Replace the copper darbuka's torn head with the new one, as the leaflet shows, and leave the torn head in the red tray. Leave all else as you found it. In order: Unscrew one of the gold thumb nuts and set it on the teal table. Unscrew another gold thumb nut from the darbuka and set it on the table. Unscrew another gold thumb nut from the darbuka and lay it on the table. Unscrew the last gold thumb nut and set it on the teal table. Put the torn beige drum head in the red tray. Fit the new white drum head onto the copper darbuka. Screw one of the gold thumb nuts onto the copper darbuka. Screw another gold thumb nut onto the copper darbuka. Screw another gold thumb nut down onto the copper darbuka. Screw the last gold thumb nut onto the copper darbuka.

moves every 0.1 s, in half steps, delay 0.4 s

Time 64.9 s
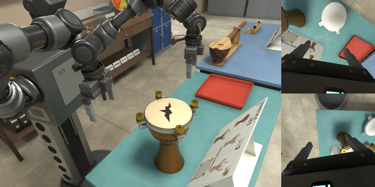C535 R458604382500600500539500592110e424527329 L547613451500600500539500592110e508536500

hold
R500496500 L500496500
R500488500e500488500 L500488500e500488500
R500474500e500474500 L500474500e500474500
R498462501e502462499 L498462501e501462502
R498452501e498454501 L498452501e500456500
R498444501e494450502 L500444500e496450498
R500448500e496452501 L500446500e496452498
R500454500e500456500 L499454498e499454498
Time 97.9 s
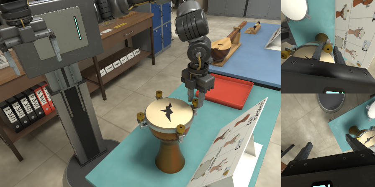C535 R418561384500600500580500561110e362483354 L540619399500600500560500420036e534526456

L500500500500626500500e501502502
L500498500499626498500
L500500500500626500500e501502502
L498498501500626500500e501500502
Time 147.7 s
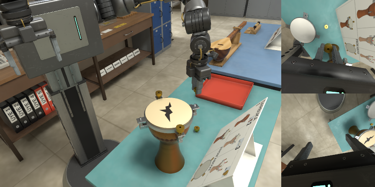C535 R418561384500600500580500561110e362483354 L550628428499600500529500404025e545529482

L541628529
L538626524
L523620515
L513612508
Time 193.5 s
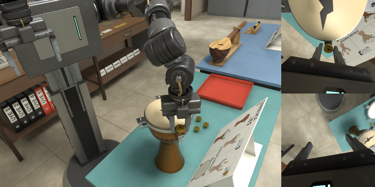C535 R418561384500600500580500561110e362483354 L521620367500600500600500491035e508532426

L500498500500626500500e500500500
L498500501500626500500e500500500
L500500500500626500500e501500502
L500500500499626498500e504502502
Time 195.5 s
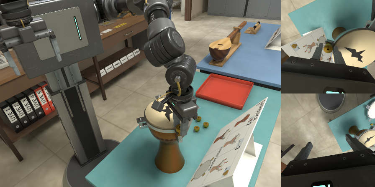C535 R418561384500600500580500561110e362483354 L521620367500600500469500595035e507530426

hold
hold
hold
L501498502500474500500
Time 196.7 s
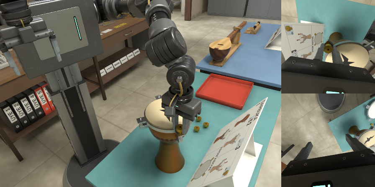C535 R418561384500600500580500561110e362483354 L521620367500600500426500567026e508534426

L498498501500374500500e500498500
L498498501500374500500e500498500
L498498501500374500500e500500500
L498498501500374500500e500500500
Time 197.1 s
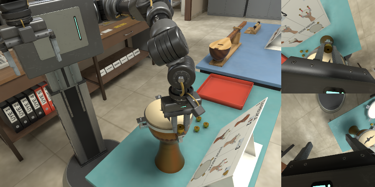C535 R418561384500600500580500561110e362483354 L521620367500600500403500474025e508536425

L498498501500374500500e500500500
L498498501500374500500e500500500
L498498501500374500500e500500500
L498498501500374500500e500500500
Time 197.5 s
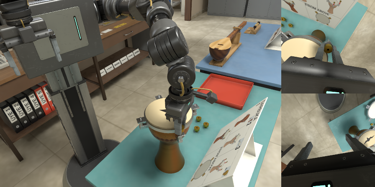C535 R418561384500600500580500561110e362483354 L521620367500600500459500409025e508536425

L498498501500372500500e501494502
L498498501500374500500e505496504
L498498501500376500500e500500500
L501498502500374500500e500500500
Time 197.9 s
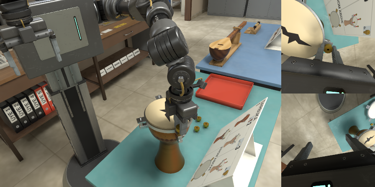C535 R418561384500600500580500561110e362483354 L521620367500600500534500406025e508536425

L501498502500372500500e500502500
L501498502499372498500e500502500
L498498501499374498500e500502500
L498498501499400498510
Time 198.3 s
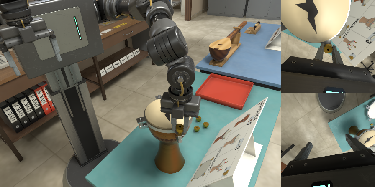C535 R418561384500600500580500561110e362483354 L521620367500600500597500477025e508536425

L498498501500446500500
hold
L500500500
hold
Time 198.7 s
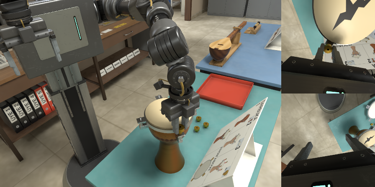C535 R418561384500600500580500561110e362483354 L521620367500600500579500561026e508536425

hold
L500500500500528500500
L500500500500574500500
L500498500500610500500e502472506
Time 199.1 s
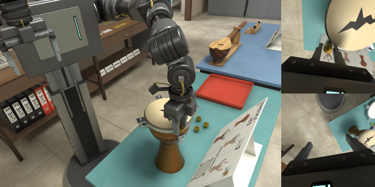C535 R418561384500600500580500561110e362483354 L521620367500600500563500578035e508537425

L498498501500624500500
L500498503500626500500
L500500500500626500500e498488501
L500500500500626500500e501498502
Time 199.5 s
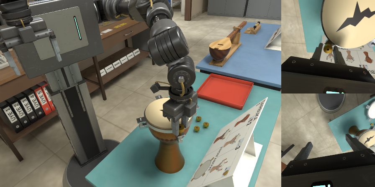C535 R418561384500600500580500561110e362483354 L521620367500600500578500562035e508536425

L500500500500624500500e500500500
L500498500500626500500e504504502
L500498500500626500500
L500500500500626500500e500500500
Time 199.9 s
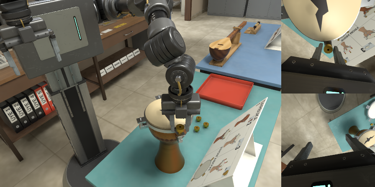C535 R417561384500600500580500561110e362483354 L521620367500600500600500490035e508531426

L500500500500626500500e500502500
L501500502500626500500e504504502
L500500500500626500500e500498500
L500500500500626500500e500500500
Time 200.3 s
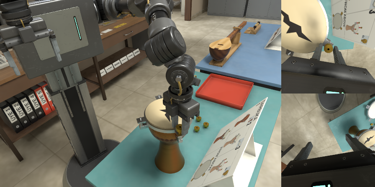C535 R418561384500600500580500561110e362483354 L521620367500600500547500411035e508532426

L500500500500626500500e501500502
L500500500500626500500e501500502
L500498500500626500500e501498502
L500500500500626500500e500500500
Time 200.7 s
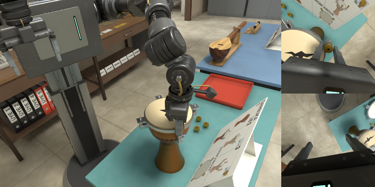C535 R418561384500600500580500561110e362483354 L521620367500600500471500404035e508532426

L500500500500626500500e501498502
L500500500500626500500e500500500
L500498500500626500500e500500500
L500500500500626500500e500500500
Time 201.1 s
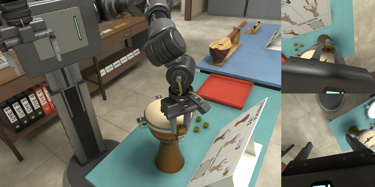C535 R418561384500600500580500561110e362483354 L521620367500600500404500472035e508532426

L500500500500628500500
L500500500500602500500
L500498500500552500500
L498500501500514500500
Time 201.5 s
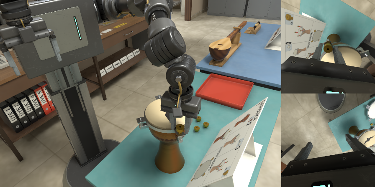C535 R418561384500600500580500561110e362483354 L521620367500600500417500556035e508531426

hold
hold
L500500500500500500485
hold
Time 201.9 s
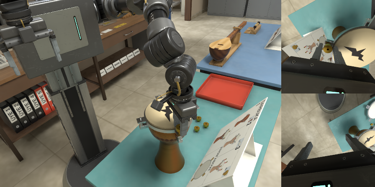C535 R418561384500600500580500561110e362483354 L521620367500600500470500596035e507529426

hold
hold
hold
hold
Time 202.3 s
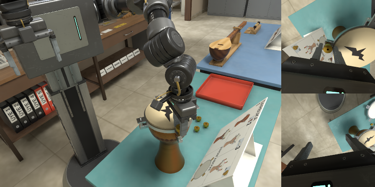C535 R418561384500600500580500561110e362483354 L521620367500600500471500596035e507529426

L500498503500492500500
L500498503500450500500
L501498502500404500500
L501500502500380500500
L498500501500374500500
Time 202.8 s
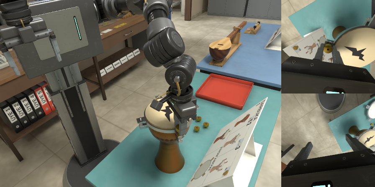C535 R418561384500600500580500561110e362483354 L521620367500600500471500596027e507529426

L498500501500374500500
L498498501500376500500e502514499
L500498503500374500500e504504502
L500498503500374500500e505498504
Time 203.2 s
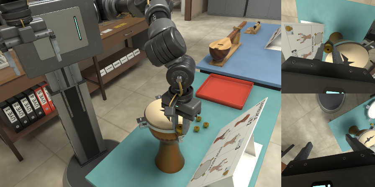C535 R418561384500600500580500561110e362483354 L521620367500600500419500558027e508533426

L498500501500372500500e500500500
L498500501500374500500e500500500
L498500501500374500500e500500500
L498500501500376500500e504500502
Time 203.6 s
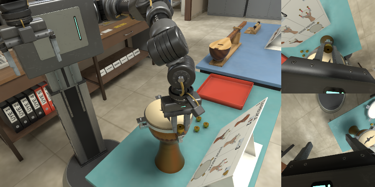C535 R418561384500600500580500561110e362483354 L521620367500600500403500474027e508536425

L498500501500374500500e505498504
L498498501500374500500e505498504
L498500501500374500500e500500500
L498500501500374500500e500498500
